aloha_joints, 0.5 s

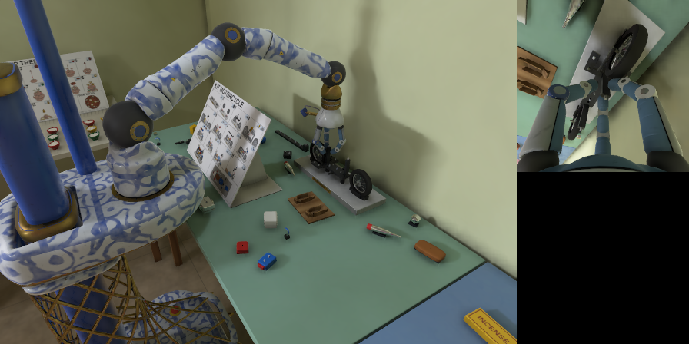R joints -17 61 -38 65 36 64 -19, 654 -30 106, 0 -2 -100, 100 -3 0, 20, tips 0 -17 146, 16 9 146, -16 10 146. Torso joints 574. Base. Camera -29 -804 674, 40 74 -54, 87 -49 -3
[-0.295, 1.071, -0.669, 1.143, 0.621, 1.120, -0.337, 0.14, 0.000, -0.017, 0.146, 0.016, 0.009, 0.146, -0.016, 0.010, 0.146, 0.574, 0.000, 0.000, 0.000]

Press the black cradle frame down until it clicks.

[-0.296, 1.055, -0.673, 1.139, 0.612, 1.138, -0.332, 0.17, 0.000, -0.020, 0.146, 0.018, 0.010, 0.146, -0.017, 0.010, 0.146, 0.574, 0.000, 0.000, 0.000]
